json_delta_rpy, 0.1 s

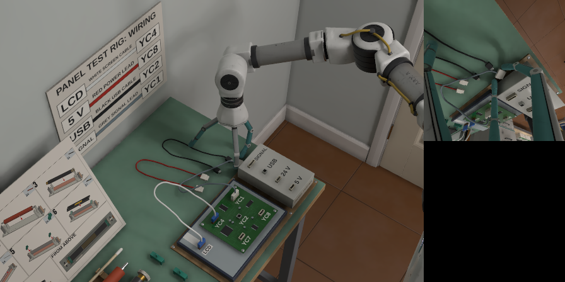R 584 -263 20, -13 14 -98, -99 -9 11, 110, tips 0 -132 181, 23 13 199, -23 13 199. Base. Camera 142 731 1437, 29 -56 -78, -89 -46 0

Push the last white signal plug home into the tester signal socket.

{}
